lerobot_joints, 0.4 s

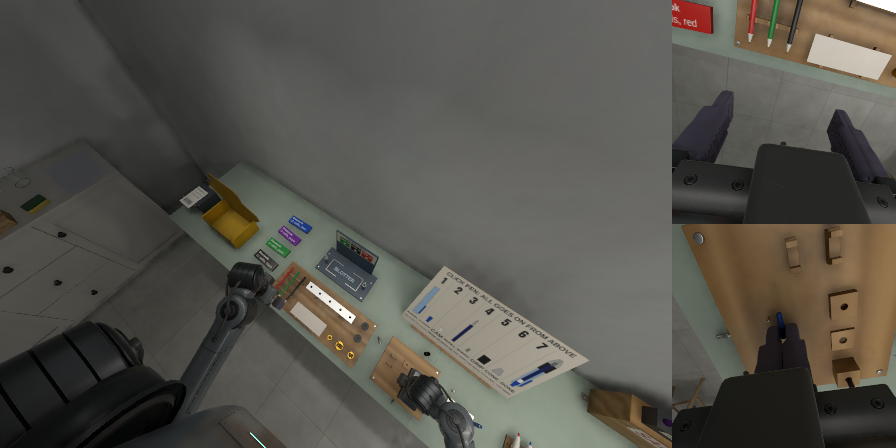R joints -10 26 -26 94 -46 -65 -10, 271 -207 32, 0 0 -100, 100 -8 0, 6. L joints -32 -4 10 132 15 -99 -25, 234 315 211, 0 0 -100, 0 -100 0, 94. Torso joints 693. Base. Camera 216 37 970, 42 28 -86, 55 -84 0
{"right_j1.pos": -10.2, "right_j2.pos": 26.1, "right_j3.pos": -26.1, "right_j4.pos": 93.7, "right_j5.pos": -46.3, "right_j6.pos": -64.6, "right_j7.pos": -10.1, "right_grip.pos": 6, "left_j1.pos": -32.4, "left_j2.pos": -3.5, "left_j3.pos": 10.1, "left_j4.pos": 131.6, "left_j5.pos": 15.1, "left_j6.pos": -99.5, "left_j7.pos": -25.3, "left_grip.pos": 100, "t1.pos": 692.6, "forward.pos": 0.0, "left.pos": 0.0, "turn_left.pos": 0.0}

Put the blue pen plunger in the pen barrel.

{"right_j1.pos": -10.8, "right_j2.pos": 42.3, "right_j3.pos": -39.6, "right_j4.pos": 107.2, "right_j5.pos": -27.0, "right_j6.pos": -60.7, "right_j7.pos": -19.6, "right_grip.pos": 7, "left_j1.pos": -32.4, "left_j2.pos": -3.5, "left_j3.pos": 10.1, "left_j4.pos": 131.6, "left_j5.pos": 15.1, "left_j6.pos": -99.4, "left_j7.pos": -25.3, "left_grip.pos": 100, "t1.pos": 692.6, "forward.pos": 0.1, "left.pos": 0.0, "turn_left.pos": 0.0}
